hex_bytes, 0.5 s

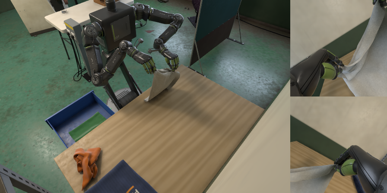R 18 719 835, 49 82 -31, 56 -56 -60, 0, tips 15 39 125, 22 53 126, 5 52 126, -13 47 122, -28 49 109. L 161 841 974, 27 82 -50, -57 56 60, 0, tips 15 -44 123, 26 -54 126, 5 -45 123, -12 -47 122, -28 -49 109. Base. Camera 1849, -3 76 65, 100 5 0

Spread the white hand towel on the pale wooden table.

7AD8DEA3C81781180DFFF8008008008008008008008008008008008008008008007AD755A157DB8007FBFFF800800800800800800800800800800800800800800800800800800
